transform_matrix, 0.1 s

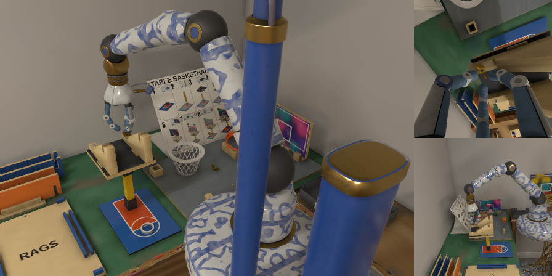R 567 156 1045, 0 -1 -100, -66 75 -1, 22, tips 0 -19 146, 16 10 147, -16 9 146. Base. Camera -461 493 1657, 72 -45 -53, -52 -85 1
matrix: -0.749 -0.663 0.000 0.567 -0.663 0.749 -0.007 0.156 0.005 -0.006 -1.000 1.045; gripper: 0.022; thumb: 0.000 -0.019 0.146; index: 0.016 0.010 0.147; middle: -0.016 0.009 0.146
base: 0.000 0.000 0.000

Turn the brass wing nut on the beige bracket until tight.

matrix: -0.777 -0.630 0.000 0.570 -0.629 0.777 -0.008 0.154 0.005 -0.006 -1.000 1.037; index: 0.016 0.009 0.147; middle: -0.016 0.010 0.147
